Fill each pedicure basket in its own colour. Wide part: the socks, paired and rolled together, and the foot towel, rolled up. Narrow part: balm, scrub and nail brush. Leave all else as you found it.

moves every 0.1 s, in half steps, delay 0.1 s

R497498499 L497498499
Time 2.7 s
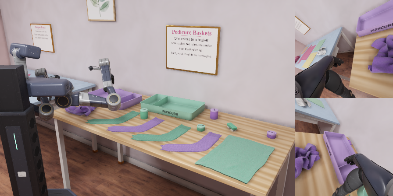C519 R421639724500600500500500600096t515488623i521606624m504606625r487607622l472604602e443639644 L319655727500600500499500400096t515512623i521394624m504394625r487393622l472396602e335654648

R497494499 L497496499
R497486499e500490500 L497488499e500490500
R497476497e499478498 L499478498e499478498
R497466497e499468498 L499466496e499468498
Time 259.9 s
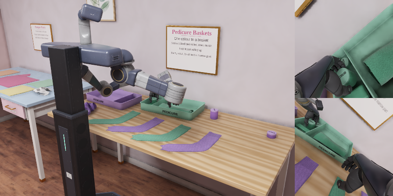C519 R536649656500600500561500579039t515520624i521574626m504574625r488574622l472576609e530597555 L509672747500600500439500420059t515490624i521417625m504416626r488416622l473415609e423631690

L496458501
L494450502
L487448506501500497500
L476452510
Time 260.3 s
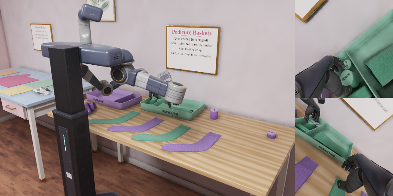C519 R536649656500600500561500579039t515520624i521574626m504574625r488574622l472576609e530597555 L508665747500600500439500420059t515490624i521417625m504416626r488416622l473414609e424629691

L467458515502500499500
L462464520502500499500
L464472520501500497500
L468478517501500497500
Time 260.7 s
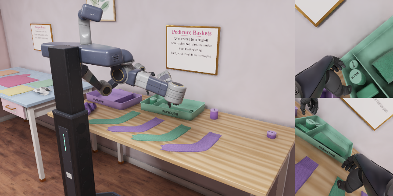C519 R536649656500600500561500579039t515520624i521574626m504574625r488574622l472576609e530597555 L503655750501600501440502420059t515490624i521417625m504416626r488416622l473414609e421630693

L474484510502500499500
L482488508
L490492503
hold
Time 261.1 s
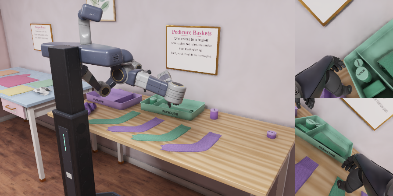C519 R536649656500600500561500579039t515520624i521574626m504574625r488574622l472576609e530597555 L498652753502600503440503420059t515490624i521417625m504416626r488416622l473414609e418632693

hold
hold
B500503497
B498512490
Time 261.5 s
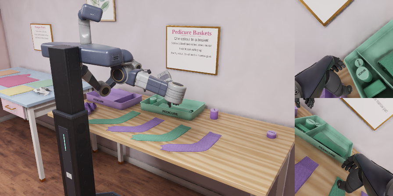C519 R536649656500600500561500579039t515520624i521574626m504574625r488574622l472576609e530597555 L497652753502600503440503420059t515490624i521417625m504416626r488416622l473414609e418631694

B496525480
L490498503 B495538469
B494548460
B493556454
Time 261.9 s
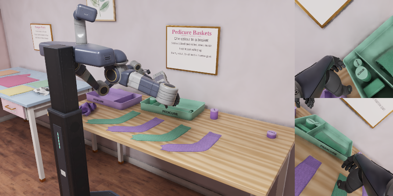C519 R529649652500600501566500575039t515520624i521574626m504574625r488574622l472576609e518597554 L497651753502600503434503425059t515490624i521417625m504416626r488416622l473414609e414632698

B492561451
B493562449
B493560450
B493555454
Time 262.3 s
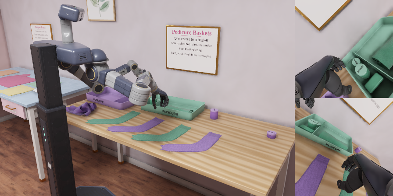C519 R512649649500600500577500564039t515520624i521574626m504574625r488574622l472576609e488597553 L495651753503600502423503436059t515490624i521417625m504416626r488416622l473414609e406631710

B494548460
B495539468
B496527477
B498514488
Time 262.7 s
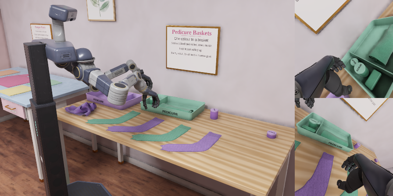C519 R500649648500600500583500556039t515520624i521574626m504574625r488574622l472576609e462597555 L495651753503600502417503444059t515490624i521417625m504416626r488416622l473414609e401631721

hold
hold
hold
hold
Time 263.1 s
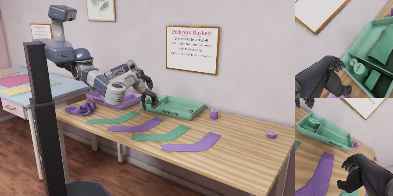C519 R498649647500600500584500554039t515520624i521574626m504574625r488574622l472576609e458597555 L495652752503600502416503446059t515490624i521417625m504416626r488416622l473414609e400631723

hold
hold
hold
hold
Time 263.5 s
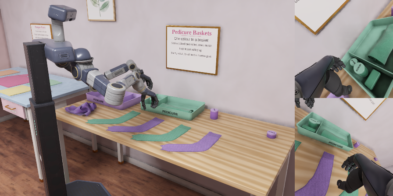C519 R498649647500600500584500554039t515520624i521574626m504574625r488574622l472576609e458597555 L495652753503600502416503446059t515490624i521417625m504416626r488416622l473414609e400631723

hold
L495498504t500499500i500501500m500501500r500501500l500501500
L483498518t500497500r500504500l500504500
L470500537501498497500t501491500i500505500m500503500
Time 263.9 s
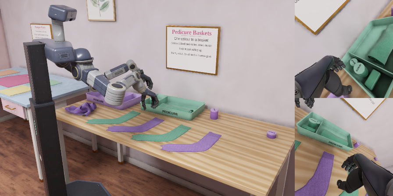C519 R498649647500600500584500554039t515520624i521574626m504574625r488574622l472576609e458597555 L495651753503600502416503446058t515490624i521417625m504416626r488416622l473415609e400631723

L453500557t500498500i500501500m500501500
L441502573501498497500t500491499i500506500m500504499
L436502581501496497500t500501500i500501500m500502500
L436502581501496497500m500502500
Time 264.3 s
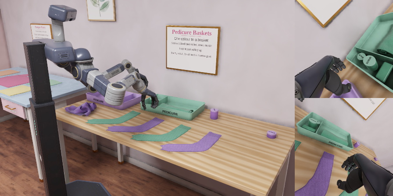C519 R498649647500600500584500554039t515520624i521574626m504574625r488574622l472576609e458597555 L484652766504600503417505444047t515483624i521421625m504419625r488420622l473418609e394635726

L436500581503496497500
L436500581t500502500
L437502579501498497500
L438502581501496497500
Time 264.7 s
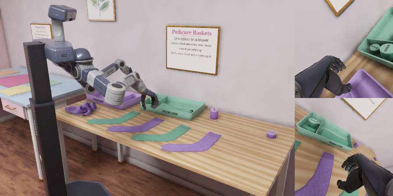C519 R498649647500600500584500554039t515520624i521574626m504574625r488574622l472576609e458597555 L471652784506600505418508443049t515485624i521421625m504420625r488420622l473418609e387637730

L438504583503496497500
L440508582503498497500
L442512581501498497500
L445514583501498497500
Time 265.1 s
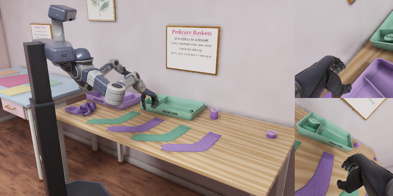C519 R498649647500600500584500554039t515520624i521574626m504574625r488574622l472576609e458597555 L458654802508599506420510441050t515485624i521421625m504420625r488420622l473418609e382638735

L447518584501496497500
L448522586
L450522585503498497500
L451522583503498497500
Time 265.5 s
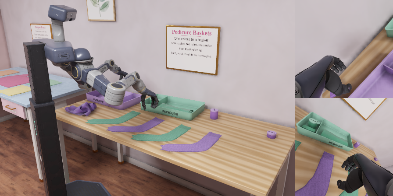C519 R498649647500600500584500554039t515520624i521574626m504574625r488574622l472576609e458597555 L447658821509599507421512440050t515485624i521421625m504420625r488420622l473418609e379635741

L454520571
L461514561502498499500
L470510545
L481508531501498497500
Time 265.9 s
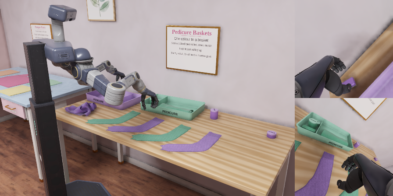C519 R498649647500600500584500554039t515520624i521574626m504574625r488574622l472576609e458597555 L438663836510599508422513439050t515485624i521421625m504420625r488420622l473418609e377629749

L488504516
hold
hold
hold
hold
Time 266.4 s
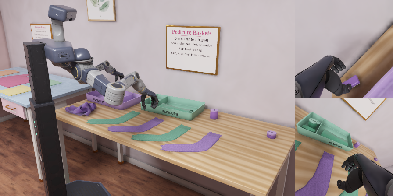C519 R498649647500600500584500554039t515520624i521574626m504574625r488574622l472576609e458597555 L436664839511599508422514438050t515485624i521421625m504420625r488420622l473418609e376627751

L499498498
L501498497
hold
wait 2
L497508499
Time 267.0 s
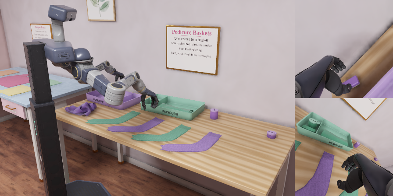C519 R498649647500600500584500554039t515520624i521574626m504574625r488574622l472576609e458597555 L436664839511599508422514438050t515485624i521421625m504420625r488420622l473418609e376627751

L494518502500502500500
L493530504501504502500
L492536507
L493542504
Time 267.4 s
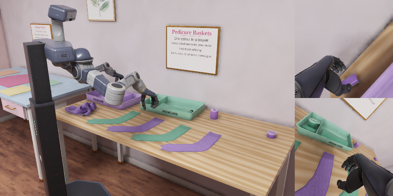C519 R498649647500600500584500554039t515520624i521574626m504574625r488574622l472576609e458597555 L436667839511599508421514440050t515485624i521421625m504420625r488420622l473418609e376626752

L495540504
L496536501
L497530499
L497524499
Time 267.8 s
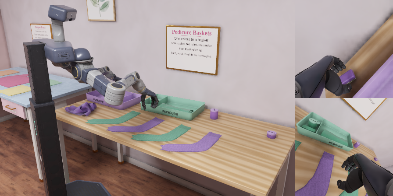C519 R498649647500600500584500554039t515520624i521574626m504574625r488574622l472576609e458597555 L435676841511599508421513440050t515485624i521421625m504420625r488420622l473418609e376626752

L497516499
L497506499
hold
hold
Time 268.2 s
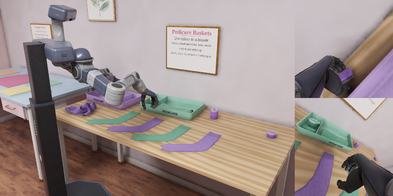C519 R498649647500600500584500554039t515520624i521574626m504574625r488574622l472576609e458597555 L435680841511599508421514440050t515485624i521421625m504420625r488420622l473418609e376625752

Lt500492500i500508500m500509500r500509500l500508500
Lt500488500i500512500m500512500r500512500l500512500
Lt500488500i500512500m500512500r500513500l500511500
Lt500490500i500505500m500506500r500506499l500506500
Lt500502500i499500500r500506499l500505500
